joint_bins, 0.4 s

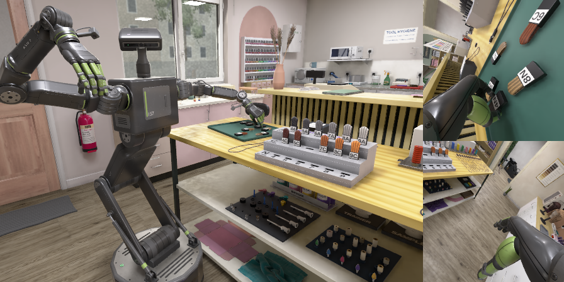R joints 54 108 -7 114 110 -93 20, 287 -422 352, 0 0 -100, 100 0 0, 96, tips 15 -12 123, 21 106 124, 4 106 125, -13 107 122, -28 104 102. L joints 97 115 -108 82 118 -43 -82, 279 700 26, 19 37 -91, -90 43 -1, 15, tips 15 -26 124, 15 -68 125, 7 -44 70, -10 -40 61, -21 -39 56. Torso joints 390. Base. Camera 1020 -844 421, -57 77 -28, 81 59 -2

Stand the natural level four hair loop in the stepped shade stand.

128 128 128 128 128 128 128 255 128 128 128 128 128 128 128 128 128 128 128 128 128 128 128 96 175 154 190 94 161 196 1 128 128 128 128 128 128 128 128 127 128 127 127 128 127 127 128 128 128 128
